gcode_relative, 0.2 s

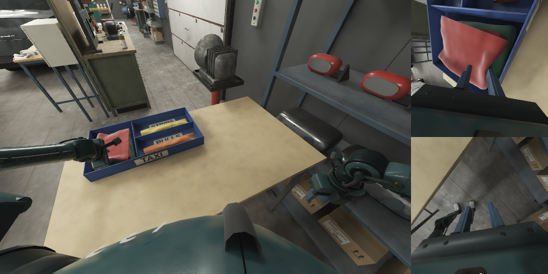R 378 -316 131, 6 -1 -100, 5 -100 1, 36. L 440 521 92, 47 34 -82, -67 -46 -57, 34. Base. Head 10 45. Camera 109 14 628, 70 12 -71, 17 -98 0

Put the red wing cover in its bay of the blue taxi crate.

T2 G91 G1 X-10.1 Y-7.0 Z18.6 A-0.5 B0.4 C-0.1 S34.2
